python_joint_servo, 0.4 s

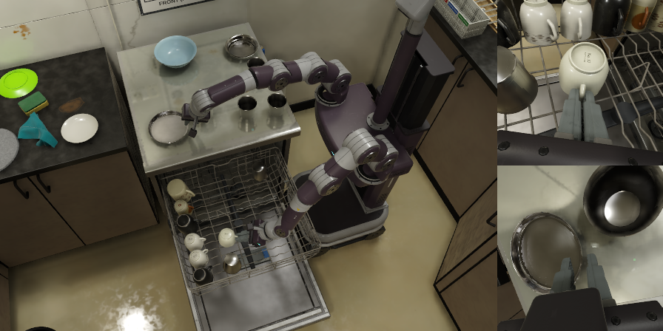R joints -10 49 13 31 155 -79 -62, 647 -179 912, 20 -39 -90, -94 20 -29, 21. L joints 11 42 79 35 -56 -31 -153, 577 188 575, 69 -31 -66, -41 -91 0, 7. Torso joints 525. Base. Camera 753 857 2241, -16 -50 -85, -95 31 0
right.servo_j([-0.177, 0.856, 0.229, 0.548, 2.699, -1.386, -1.076])
right.gripper.move(0.021)
left.servo_j([0.186, 0.736, 1.375, 0.603, -0.978, -0.547, -2.663])
left.gripper.move(0.007)
torso.move(0.525)
base.move(0.000, 0.000, 0.000)

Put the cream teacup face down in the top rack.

right.servo_j([-0.148, 0.863, 0.282, 0.577, 2.693, -1.291, -1.064])
left.servo_j([0.187, 0.822, 1.365, 0.545, -0.951, -0.559, -2.695])
left.gripper.move(0.000)
